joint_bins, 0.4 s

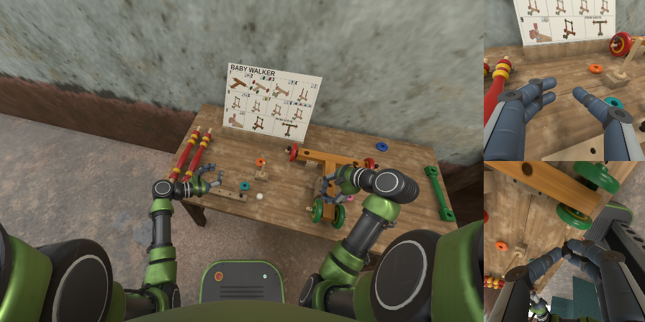R joints 34 -8 138 42 -101 155, 378 -296 193, 1 26 -96, -96 -26 -8, 5, tips 0 -10 145, 12 13 147, -12 11 147. L joints 12 -10 100 73 -87 11, 524 110 101, 79 -52 -33, -57 -82 -6, 23, tips 0 21 145, 12 -19 147, -12 -19 147. Torso joints 589. Base. Head 0 57. Camera 101 0 841, 54 0 -84, 0 -100 0

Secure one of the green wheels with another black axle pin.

173 142 118 137 109 120 0 128 128 128 128 128 128 128 128 128 123 131 135 95 110 94 46 128 128 128 128 128 128 128 128 128 128 128 128 128 128 128
